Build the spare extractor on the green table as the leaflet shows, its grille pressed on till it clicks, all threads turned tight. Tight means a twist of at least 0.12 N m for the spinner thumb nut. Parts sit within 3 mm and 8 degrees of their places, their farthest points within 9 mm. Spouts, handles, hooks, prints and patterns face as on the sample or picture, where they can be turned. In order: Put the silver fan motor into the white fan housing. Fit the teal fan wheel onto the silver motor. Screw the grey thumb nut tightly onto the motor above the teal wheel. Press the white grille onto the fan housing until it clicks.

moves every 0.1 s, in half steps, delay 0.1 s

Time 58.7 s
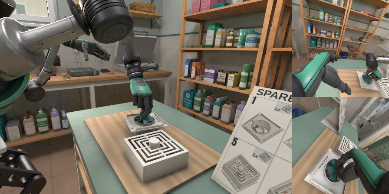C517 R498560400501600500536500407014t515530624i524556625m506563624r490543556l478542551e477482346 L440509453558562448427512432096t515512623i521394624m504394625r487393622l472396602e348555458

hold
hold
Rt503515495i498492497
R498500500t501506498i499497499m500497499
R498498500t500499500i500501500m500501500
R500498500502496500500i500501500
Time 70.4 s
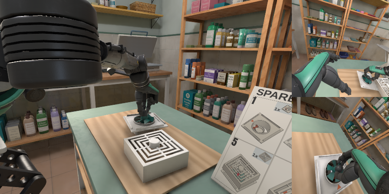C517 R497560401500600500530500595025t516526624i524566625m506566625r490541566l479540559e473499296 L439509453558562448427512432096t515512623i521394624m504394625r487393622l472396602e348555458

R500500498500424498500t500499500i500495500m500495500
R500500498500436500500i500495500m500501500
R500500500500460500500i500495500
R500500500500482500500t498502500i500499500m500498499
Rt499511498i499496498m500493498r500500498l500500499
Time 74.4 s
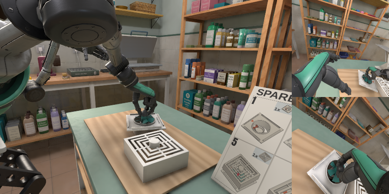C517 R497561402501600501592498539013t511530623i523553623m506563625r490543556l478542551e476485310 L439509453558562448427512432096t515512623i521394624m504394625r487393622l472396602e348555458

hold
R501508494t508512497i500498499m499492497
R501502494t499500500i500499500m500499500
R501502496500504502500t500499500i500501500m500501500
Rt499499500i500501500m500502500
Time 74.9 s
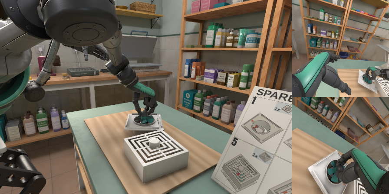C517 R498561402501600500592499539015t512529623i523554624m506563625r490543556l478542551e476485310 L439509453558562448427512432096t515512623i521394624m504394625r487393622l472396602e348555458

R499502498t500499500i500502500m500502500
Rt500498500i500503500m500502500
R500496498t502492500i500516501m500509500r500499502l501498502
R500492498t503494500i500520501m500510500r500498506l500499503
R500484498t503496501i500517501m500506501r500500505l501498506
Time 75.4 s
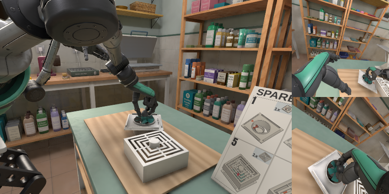C517 R497561401500600500593500537025t512524624i523560624m507568625r490542557l478541552e476485310 L439509453558562448427512432096t515512623i521394624m504394625r487393622l472396602e348555458

R500478500i500505501m500500501r500499502
R500472500i500499500m500498500r500500502l500500503
R500474500i500497500l500500502
R500480500r500500502l500500502
R500486500r500500502
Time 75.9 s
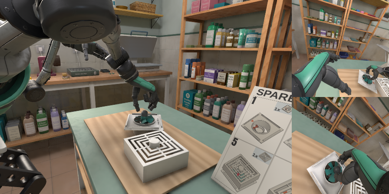C517 R498555401500600500593500537038t514520624i523573625m507573625r490541563l478540558e475484308 L439509453558562448427512433096t515512623i521394624m504394625r487393622l472396602e348555458

Rr500500502
hold
Rr500499501
Rr500499501
Ri500501500
Rt501497501i500505502m499496498
Rt500487501i497516502m499483487
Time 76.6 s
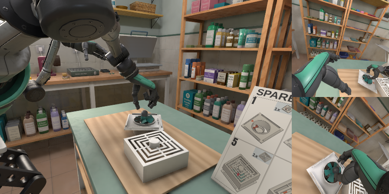C517 R498554401500600500593500537038t514520625i523573625m506573625r490540566l478539559e475483308 L439509453558562448427512432096t515512623i521394624m504394625r487393622l472396602e348555458

Rt500476500i495525500m499472467
Rt500473498i493525497m500478459
Rt501481497i495516496m501491467
Rm501498486
Rm500499494
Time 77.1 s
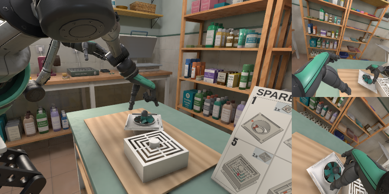C517 R498554401500600500593500537069t515490624i516603625m506544578r490540566l478539559e475483308 L439509453558562448427512432096t515512623i521394624m504394625r487393622l472396602e348555458

Rm500500497
Rt500499500
R500496498t499510501i499496500
R499490494498496500500t499516501i499491500
R501480488496492499500t500515501i500491500
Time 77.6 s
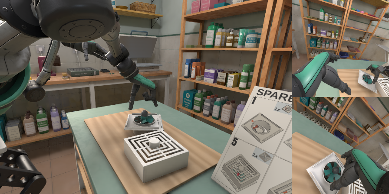C517 R498553401500600500593500538061t515494624i515597626m506544574r490540566l478539559e475483308 L439509453558562448427512432096t515512623i521394624m504394625r487393622l472396602e348555458

R504472476493486496500t500513500i500494499
R506470465489480495500t500514500i500492499
R507478452485474492500t500506500i500490500
R507488446484470490500t500504500i500489500
R507500444482468490500t500503500i500495500
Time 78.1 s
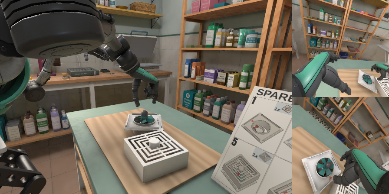C517 R499547392505600492585500552035t515513624i515582626m506544574r490540566l478539559e473490299 L439509453558562448427512433096t515512623i521394624m504394625r487393622l472396602e348555458

R507506444482466488500t500503500i500497500
R505508446482466488500t500499500i500498500e476676470
R505510444485466486500t501506500i501490499m500500499r500500499l500500499e460662480
R506510440485466486500t500501500i500498500m501500500r500500501l501500500e447624481
R507510438485468484500i500502500m500500501r500500501
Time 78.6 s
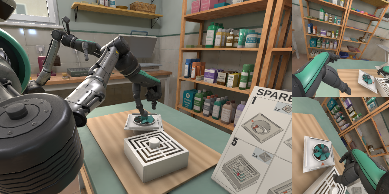C517 R501549378520596483566500575026t515517624i516573625m506544574r490540565l478539559e467526289 L440509453558562448427512433096t515512623i521394624m504394625r487393622l472396602e348555458

R507508438486468482500m500500501l500500501
R506512440488468483500
R506518442488468483500
R507524446489470485500
R504530456493476486500
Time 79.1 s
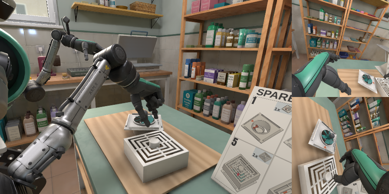C517 R504552363539590482542500591029t515516624i515577625m506543575r490540566l479539560e450547283 L439509453558562448427512433096t515512623i521394624m504394625r487393622l472396602e348555458

R504532466495482488500
R501526478496488493500
R501516488
hold
R500502500500500500500
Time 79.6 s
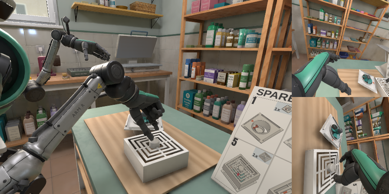C517 R505558357547587484531501595029t515516624i515577625m506543575r490540566l479539560e436554280 L439509453558562448427512432096t515512623i521394624m504394625r487393622l472396602e348555458

hold
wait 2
R500504500
R502510500
R502520500500498498500
R500526500
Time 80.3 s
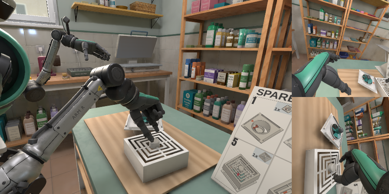C517 R505559357547587484531501595029t515516624i515577625m506543575r490540566l479539560e435554280 L439509453558562448427512432096t515512623i521394624m504394625r487393622l472396602e348555458

R498526500
R500522500
R500516500
R500510500
R500504500
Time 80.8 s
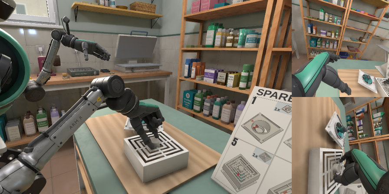C517 R505565357548586485530500595029t515516624i515577625m506543575r490540566l479539560e432556279 L439509453558562448427512432096t515512623i521394624m504394625r487393622l472396602e348555458

R500502500
hold
Rt500506500i500495500
hold
Rt500505500i500495500
Rt500504500i500495500
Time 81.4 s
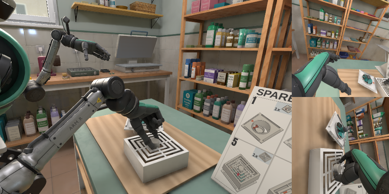C517 R505565357548586485530500595022t515521624i515574625m506543575r490540566l479539560e431556279 L439509453558562448427512432096t515512623i521394624m504394625r487393622l472396602e348555458

Rt500499500i500495500
Ri500494500
Ri500494500
Ri500494500
Ri500494500
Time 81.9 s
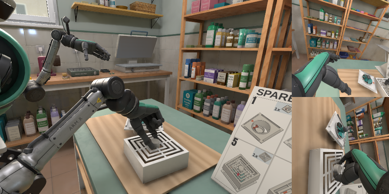C517 R505565357548586485530500595020t515520624i515566626m506543575r490540566l479539560e431556279 L439509453558562448427512432096t515512623i521394624m504394625r487393622l472396602e348555458

Ri500494500
Rt500503500i500496499
Rt501511498i502491497m500500498r500500498l500500498
Rt501518497i502486495m500500497r500500497l501500497
Rt502519495i503484494m500500497
R500494500t502520496i503483494m500500497r500500497l501501497
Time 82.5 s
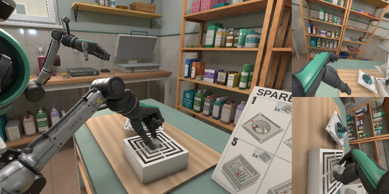C517 R505565357548586485530500595016t515521624i515562625m506544573r490540565l479539558e431556279 L439509453558562448427512432096t515512623i521394624m504394625r487393622l472396602e348555458

R500488500m500500497r500500497
R500476500t501519496m500500497r500500497l500500498
R500462500502500500500m500500497r500500497l500500498
R500458500
R500466500m500500497r500501497l500501498
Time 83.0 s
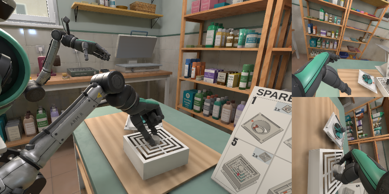C517 R505561357548587485530500595016t515522625i516562625m507544568r491540560l479540554e433555280 L439509453558562448427512432096t515512623i521394624m504394625r487393622l472396602e348555458

R498480500
Rm500500497l500501498
Rm500500497r499501499
hold
hold
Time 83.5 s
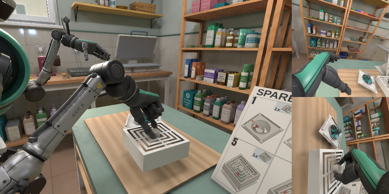C517 R505557357548587485530500595016t515522625i516562625m507544564r490541557l479541552e436554280 L439509453558562448427512432096t515512623i521394624m504394625r487393622l472396602e348555458

Rt502519495m500501499r500501499
hold
hold
R500490500
R500476502
R500452502
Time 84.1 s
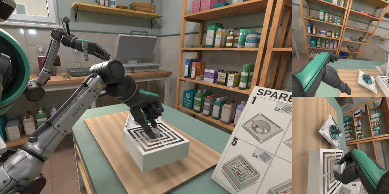C517 R505556357548587485530500595016t515522624i516562626m507545562r490542556l478541551e436554280 L439509453558562448427512432096t515512623i521394624m504394625r487393622l472396602e348555458

R500434502
R498428508500494500500
R496436516500488500500
R493456529500478500500
R490478541500470500500
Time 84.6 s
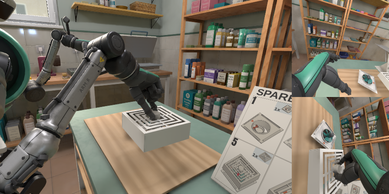C517 R505541359548587487526500597016t515522624i516562626m507545562r490542556l478541551e447549282 L439509453558562448427512432096t515512623i521394624m504394625r487393622l472396602e348555458

R488492549500464500500
R488498551500462500500
R488498551500460498500e523476506
R490500551500460498500e524472504
R490498551500462498500
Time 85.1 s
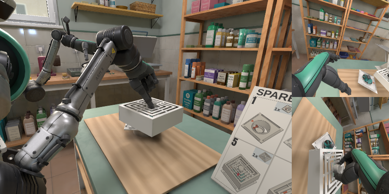C517 R502539371550587502496500600016t515522624i516562626m507545562r490542556l478541551e454543284 L439509453558562448427512432096t515512623i521394624m504394625r487393622l472396602e348555458

R489498553502462500500
R489498553502460500500
R489500553500460500500
R488500553500460500500
R488498553502460500500
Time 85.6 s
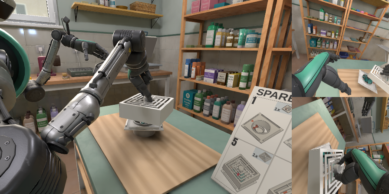C517 R499539385547586519462501593016t515522624i516562626m507545562r490542556l478541551e462534286 L440509453558562448427512432096t515512623i521394624m504394625r487393622l472396602e348555458

R490500551502462499500
R491502547502464499500
R493506539500470500500
R495508528500478500500
R498508516502488500500
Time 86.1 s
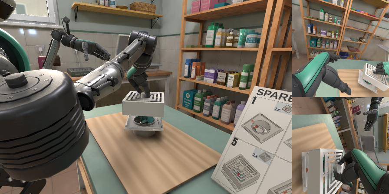C517 R496540398539586533435500576016t515522624i516562626m507545562r490542556l478541551e470517289 L440509453558562448427512432096t515512623i521394624m504394625r487393622l472396602e348555458

R498504508502494500500
hold
R498500500
hold
hold
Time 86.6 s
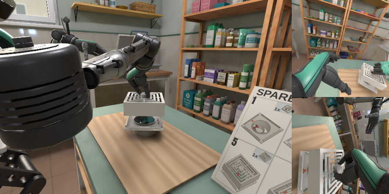C517 R496541400537586535431500572016t515522624i516562626m507545562r490542556l478541551e471511290 L439509453558562448427512432096t515512623i521394624m504394625r487393622l472396602e348555458

hold
R500504500
R498510500
R499520498
R499528498
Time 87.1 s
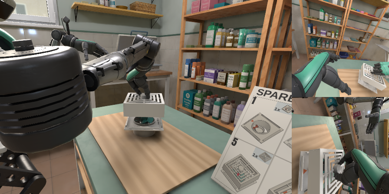C517 R496542400537586535431500572016t515522624i516562626m507545562r490542556l478541551e471512290 L439509453558562448427512432096t515512623i521394624m504394625r487393622l472396602e348555458

R500534498
R500534498t503519495r500501499
R500526498
R498516500
hold
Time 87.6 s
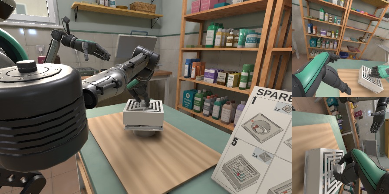C517 R496550400536586535431500572016t516522624i516562626m507545562r490543556l478541551e470517290 L440509453558562448427512432096t515512623i521394624m504394625r487393622l472396602e348555458

hold
hold
R500500500
hold
hold
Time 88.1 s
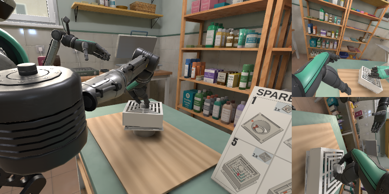C517 R496551400537586535431500572016t517522624i516562626m507545562r490543556l478541551e470517290 L439509453558562448427512432096t515512623i521394624m504394625r487393622l472396602e348555458

hold
R500498500500498498500
R500498500501496496500
R500500500499494496500
hold
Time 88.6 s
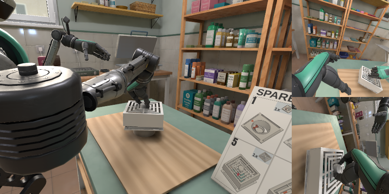C517 R496551400537585536429501571016t517522624i516562626m507545562r490543556l478541551e470517290 L439509453558562448427512432096t515512623i521394624m504394625r487393622l472396602e348555458

R500498500499498498500t500519495
R500498500
hold
hold
hold
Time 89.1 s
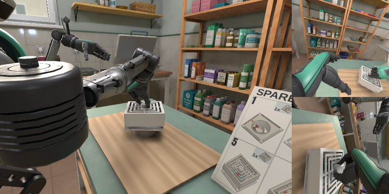C517 R496551400538585536428503570016t516522624i516562626m507545562r490543556l478541551e470516290 L439509453558562448427512432096t515512623i521394624m504394625r487393622l472396602e348555458

R500502500
R498504500501502502500
R498510500
R498512500e499502498
R500510500
R500508500
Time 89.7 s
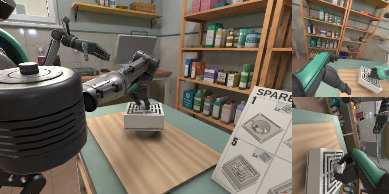C517 R496553400537585536429501570016t516522624i516562626m507545562r490543556l478541551e470517290 L439509453558562448427512432096t515512623i521394624m504394625r487393622l472396602e348555458

hold
hold
hold
R500506500
R500512500
R498520500
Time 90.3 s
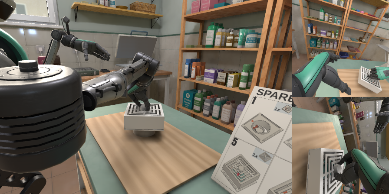C517 R496554400538585536429501570016t515522624i516562625m507545562r490543556l478541551e470517289 L439509453558562448427512432096t515512623i521394624m504394625r487393622l472396602e348555458

R500526498
R500534498
R500540500
R500544500
R502544499
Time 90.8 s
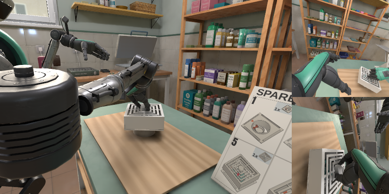C517 R496555400539584538429501571017t513521624i516561625m507545562r490543556l478541551e469518289 L439508453558562448427512433096t515512623i521394624m504394625r487393622l472396602e348555458

R502544499
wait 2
R502540499
R502534499
R502526499
R502516499
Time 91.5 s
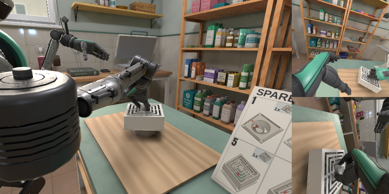C517 R496555400539584538430501571017t513521624i516561625m507545562r490543556l478541551e469518289 L439508453558562448427512432096t515512623i521394624m504394625r487393622l472396602e348555458

R502504499
R502496499
R502494499
R500492500t501519496
hold
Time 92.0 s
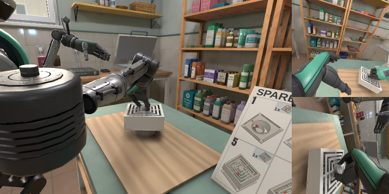C517 R496554400537585536429501570016t515522624i516562625m507545562r490543556l478541551e470518289 L439509454558562448427512432096t515512623i521394624m504394625r487393622l472396602e349555458

hold
Rt500518496i503482494
hold
hold
hold
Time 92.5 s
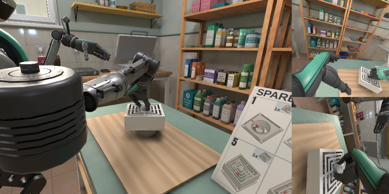C517 R496554400537585536429501570016t515522624i517562626m507545562r490543556l478541551e470517290 L440509453558562448427512432096t515512623i521394624m504394625r487393622l472396602e349555458

R499500498
R499504498t499514497i500486495
R498506500t500505499i500495498
R498506500t501500500i501501500
Rt501500500i501502501
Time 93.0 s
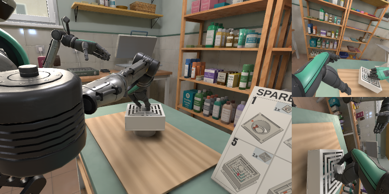C517 R496554400537585536429501570018t514521624i517561625m507545562r490543556l478541551e469518289 L440509453558562448427512433096t515512623i521394624m504394625r487393622l472396602e349555458

Rt501499500i501503501
Rt501499500i500503500
R500502500t501496500i500509500m500499502r500499501l500499501
R498498500t501493500i499516500m500499506r500499502l501498503
R496490499t500494500i498518500r500498506l500498505
R491476496i497516500m500500506r500499504
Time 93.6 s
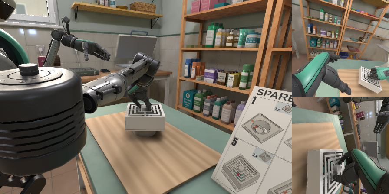C517 R496554400537585536429501570027t515515624i517570625m507544566r490542558l479540553e470517289 L440509453558562448427512432096t515512623i521394624m504394625r487393622l472396602e348555458

R486462490t500498500m500500506
R472446479499500498500t500494500i500504500r500500502l501500502
R457438465t500489500i501506500m500500503
R445432456499502496500t500485500i501511500r500500502
R440434451497502495500t500490500i500509500r500500502l500500502
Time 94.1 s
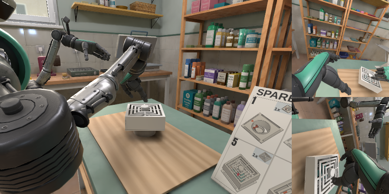C517 R489542395538585536429503570046t515504625i515587625m507544573r490541563l479539557e467525288 L439509453558562448427512433096t515512623i521394624m504394625r487393622l472396602e348555458

R441440453497502495500t500496500
R448448459t500502500r500500502e487516493
R463464473499502498500e493506496
R477478484
R489490493r500499501
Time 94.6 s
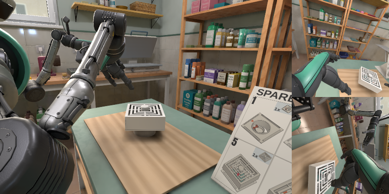C517 R477529385543584534430506571054t515499625i515594625m507544574r490541565l479539559e463533287 L439509453558562448427512433096t515512623i521394624m504394625r487393622l472396602e348555458

R497498497
hold
hold
hold
hold
